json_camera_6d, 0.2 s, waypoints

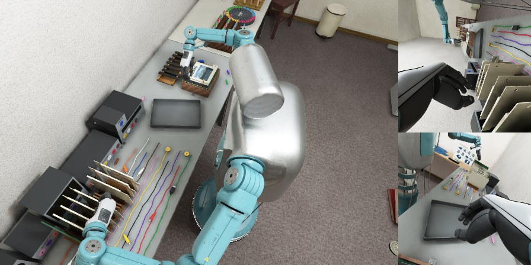R -55 -318 1313, 13 69 71, -50 67 -55, 19, tips 15 30 124, 24 65 125, 7 65 125. L -350 258 824, -59 5 81, -42 83 -36, 15, tips 15 -32 124, 24 -62 126, 7 -62 126. Base. Camera 1110, 5 -55 -83
{"right": {"position": [-0.055, -0.318, 1.313], "rotation": [0.854, 0.285, -0.435, -0.503, 0.669, -0.548], "gripper": 0.019, "thumb": [0.015, 0.030, 0.124], "index": [0.024, 0.065, 0.125], "middle": [0.007, 0.065, 0.125]}, "left": {"position": [-0.350, 0.258, 0.824], "rotation": [0.689, 0.554, 0.467, -0.424, 0.831, -0.360], "gripper": 0.015, "thumb": [0.015, -0.032, 0.124], "index": [0.024, -0.062, 0.126], "middle": [0.007, -0.062, 0.126]}, "base": [0.000, 0.000, 0.000]}

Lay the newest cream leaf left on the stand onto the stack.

{"right": {"position": [-0.080, -0.295, 1.273], "rotation": [0.771, 0.249, -0.587, -0.596, 0.606, -0.526], "gripper": 0.021, "thumb": [0.015, 0.029, 0.124], "index": [0.024, 0.065, 0.125], "middle": [0.007, 0.065, 0.125]}, "left": {"position": [-0.378, 0.290, 0.825], "rotation": [0.689, 0.548, 0.475, -0.401, 0.833, -0.381], "gripper": 0.015, "thumb": [0.015, -0.032, 0.124], "index": [0.024, -0.062, 0.125], "middle": [0.007, -0.062, 0.126]}, "base": [0.000, 0.000, 0.000]}
